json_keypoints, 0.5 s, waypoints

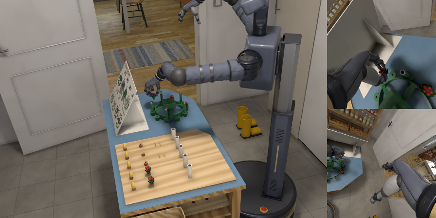R 482 -167 480, 0 0 -100, 100 0 0, 96, tips 15 -12 123, 21 106 124, 4 106 125, -13 107 122, -28 104 102. L 642 102 109, 0 0 -100, -100 -10 0, 23, tips 16 -28 124, 24 -66 125, 6 -66 125, -10 -42 56, -22 -42 51. Base. Camera -154 1746 1161, 35 -77 -54, -93 -36 -8
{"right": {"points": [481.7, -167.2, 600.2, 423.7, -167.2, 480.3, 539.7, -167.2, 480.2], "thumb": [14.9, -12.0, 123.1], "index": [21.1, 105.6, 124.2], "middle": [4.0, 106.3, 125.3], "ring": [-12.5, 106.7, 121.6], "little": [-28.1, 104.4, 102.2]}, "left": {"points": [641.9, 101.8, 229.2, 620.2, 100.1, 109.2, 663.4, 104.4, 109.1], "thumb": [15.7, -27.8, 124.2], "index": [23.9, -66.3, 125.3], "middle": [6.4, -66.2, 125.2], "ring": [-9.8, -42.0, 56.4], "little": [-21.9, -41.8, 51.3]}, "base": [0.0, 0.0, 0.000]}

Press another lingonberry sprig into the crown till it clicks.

{"right": {"points": [481.2, -166.7, 600.5, 423.2, -166.6, 480.5, 539.2, -166.6, 480.5]}, "left": {"points": [643.8, 102.9, 208.5, 629.7, 101.7, 88.5, 658.4, 104.3, 88.6], "thumb": [18.0, -54.8, 114.4], "index": [21.8, -52.6, 121.3], "middle": [5.9, -52.9, 119.9], "ring": [-9.9, -41.5, 56.4], "little": [-21.2, -41.0, 51.9]}, "base": [-0.2, 0.0, 0.000]}
